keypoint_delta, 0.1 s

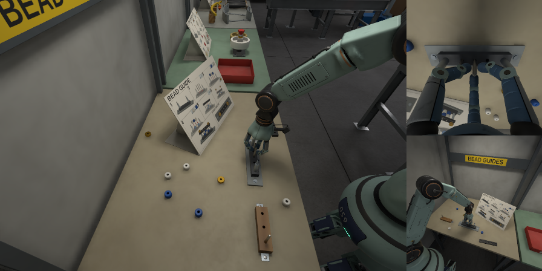R 211 624 539, 0 100 0, -58 0 -82, 14, tips 0 -15 146, 14 8 146, -13 7 146. Base. Camera 703, -1 71 70, 100 1 0

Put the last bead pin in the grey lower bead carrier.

R500500500505500507495500493t500495500i502502500m495503500
